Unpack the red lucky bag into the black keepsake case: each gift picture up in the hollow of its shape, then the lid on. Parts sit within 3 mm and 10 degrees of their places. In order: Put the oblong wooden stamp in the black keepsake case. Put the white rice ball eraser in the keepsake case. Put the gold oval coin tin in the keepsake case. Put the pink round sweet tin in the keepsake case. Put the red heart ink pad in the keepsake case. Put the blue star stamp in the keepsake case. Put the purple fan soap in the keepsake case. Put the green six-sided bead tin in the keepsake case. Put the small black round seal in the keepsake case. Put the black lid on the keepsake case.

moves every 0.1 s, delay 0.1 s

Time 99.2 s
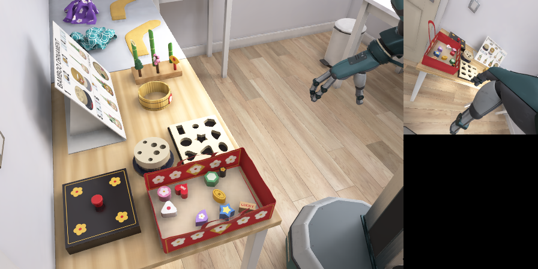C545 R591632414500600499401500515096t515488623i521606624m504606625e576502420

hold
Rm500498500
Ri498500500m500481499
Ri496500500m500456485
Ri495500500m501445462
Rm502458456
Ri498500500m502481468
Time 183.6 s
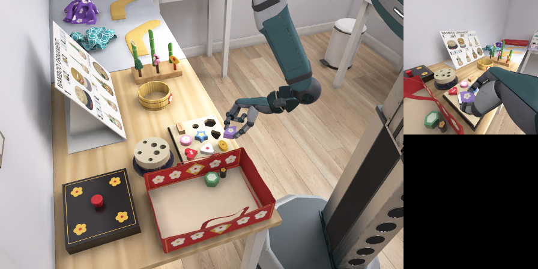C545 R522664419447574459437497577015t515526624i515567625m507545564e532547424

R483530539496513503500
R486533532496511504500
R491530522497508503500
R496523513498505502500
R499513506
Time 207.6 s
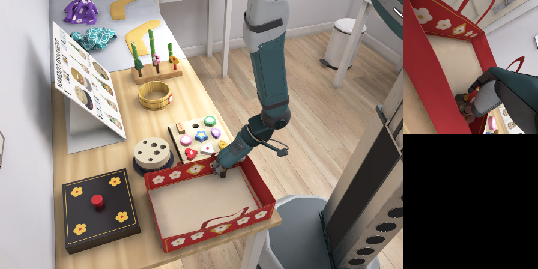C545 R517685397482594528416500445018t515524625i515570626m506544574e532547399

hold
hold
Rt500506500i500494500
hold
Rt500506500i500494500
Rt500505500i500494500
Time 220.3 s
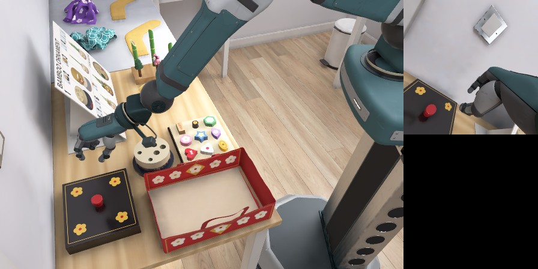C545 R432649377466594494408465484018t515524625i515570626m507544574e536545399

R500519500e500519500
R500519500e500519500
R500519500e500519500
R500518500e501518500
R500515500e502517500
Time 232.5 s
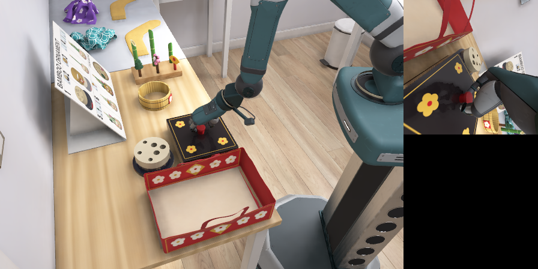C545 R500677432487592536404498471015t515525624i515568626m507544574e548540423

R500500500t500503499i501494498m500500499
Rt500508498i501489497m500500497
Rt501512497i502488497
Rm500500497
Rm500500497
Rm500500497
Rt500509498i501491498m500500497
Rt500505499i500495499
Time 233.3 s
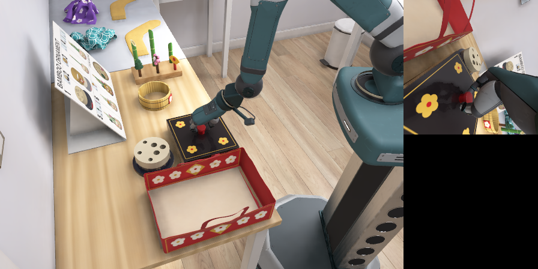C545 R500677432487592536404498471014t516526624i516565625m507544569e548541423

Rt500502500i500498500m500500501
Rt500499500i500501500
Rt500497500i500503500
Rt500495500i500505500
hold
Rt500498500i500504500m500500502
Rt500499500i500503500m500500503
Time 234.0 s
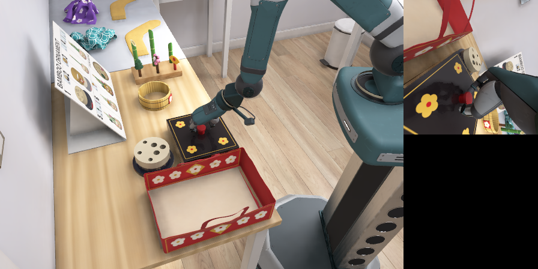C545 R500677432487592536404498471021t516521624i515571625m507544569e548540423

Rm500500504
hold
Ri500501500
hold
hold
R500489500m500500501
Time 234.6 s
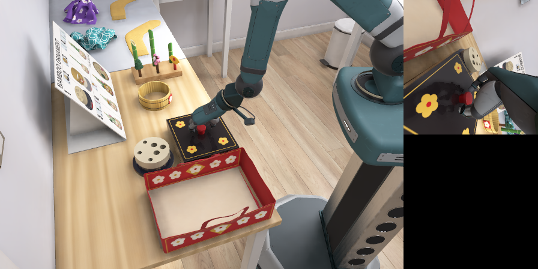C545 R500677432487592536404498471024t516520624i515574625m507544574e548540423

R500479500
R500473500500501502500
R498470500499502504500
R494464500498503508500
R490458500497505512500
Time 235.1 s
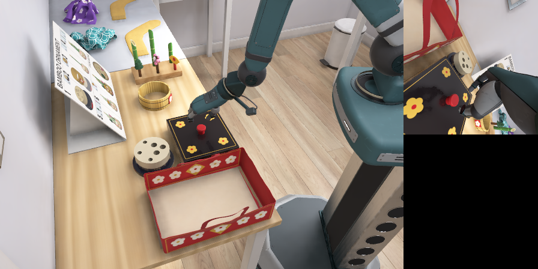C545 R498662432482592535404491474024t516520624i515574625m507544574e559530421

R486456503496505514500
R484457505497505514500
R486465505498504511500
R490475504499502507500
R495486503
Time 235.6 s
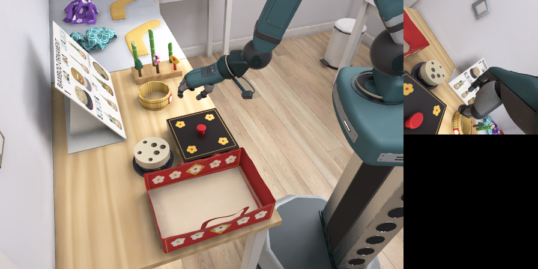C545 R491642434466588532406470482024t516520624i515574625m507544574e570522420

hold
hold
hold
hold
hold
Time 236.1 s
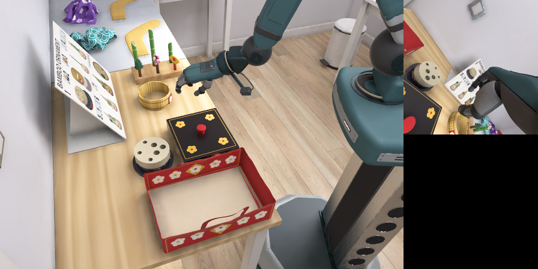C545 R490641434465588532406470482024t516520624i515574625m507544574e571521420

hold
hold
hold
hold
hold
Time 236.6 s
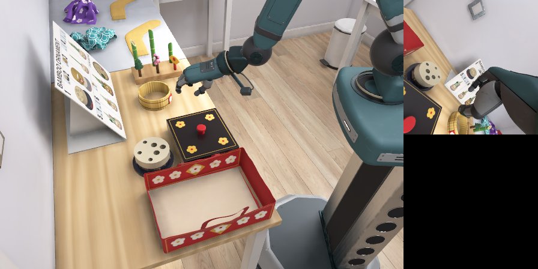C545 R490641434465588532406470482024t516520624i515574625m507544574e571521420

done
